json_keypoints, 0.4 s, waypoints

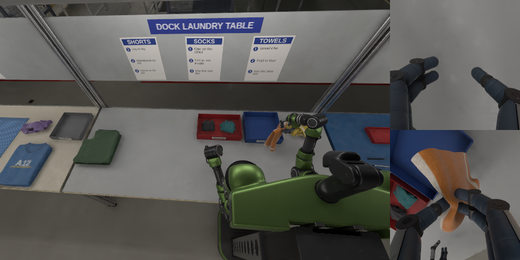R 547 -131 275, 15 14 -98, -75 -63 -20, 4, tips 0 -13 145, 12 8 146, -12 8 146. L 395 301 89, 0 0 -100, 87 -49 0, 47, tips 0 33 146, 12 -32 147, -12 -31 147. Base. Camera -129 355 1248, 55 8 -83, 7 -100 -5
{"right": {"points": [529.2, -146.8, 392.8, 556.2, -123.1, 277.7, 538.6, -138.1, 272.9], "thumb": [0.0, -12.9, 145.1], "index": [11.5, 7.8, 145.9], "middle": [-11.5, 7.9, 145.7]}, "left": {"points": [395.4, 301.0, 209.2, 424.5, 284.6, 89.2, 365.9, 317.7, 89.3], "thumb": [0.0, 32.7, 145.6], "index": [11.5, -31.8, 146.7], "middle": [-11.5, -31.4, 146.6]}, "base": [0.0, 0.0, 0.000]}

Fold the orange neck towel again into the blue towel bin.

{"right": {"points": [573.7, -83.2, 397.6, 598.3, -47.1, 285.4, 587.3, -62.8, 279.7], "thumb": [0.0, 11.3, 132.2], "index": [11.5, -10.2, 137.2], "middle": [-11.5, -9.8, 137.1]}, "left": {"points": [395.3, 300.8, 209.2, 424.6, 284.3, 89.2, 365.8, 317.5, 89.3], "thumb": [0.0, 32.5, 145.6], "index": [11.5, -31.9, 146.6], "middle": [-11.5, -31.3, 146.6]}, "base": [0.0, 0.1, 0.000]}
